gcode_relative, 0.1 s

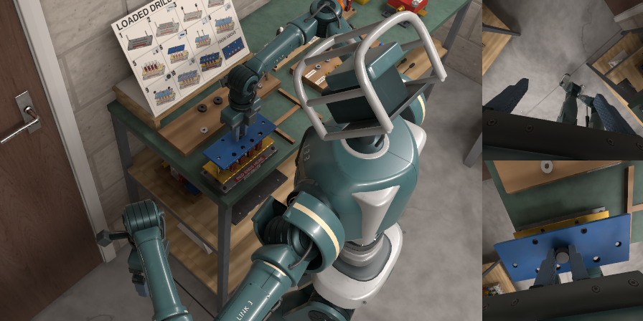R 387 -93 132, 0 0 -100, -17 -99 0, 22. L 303 382 186, 0 0 -100, 39 -92 0, 110. Base. Camera -129 747 1286, 31 -52 -79, -83 -56 4

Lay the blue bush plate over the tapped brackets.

T1 G91 G1 X-0.3 Y0.4 Z-2.3 A0.0 B0.0 C0.0 S12.7
